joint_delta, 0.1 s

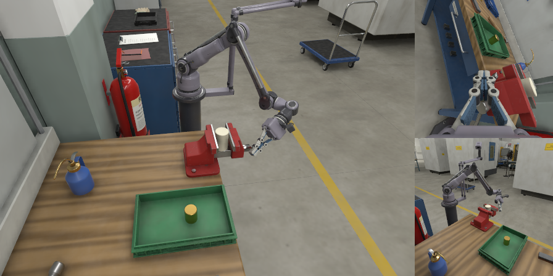R joints -47 53 145 -67 101 -139, 476 200 898, 53 -75 -39, -31 -60 74, 0. Camera 1154 -77 1555, -76 11 -64, 15 99 0

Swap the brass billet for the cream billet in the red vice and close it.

R468438513495533511501
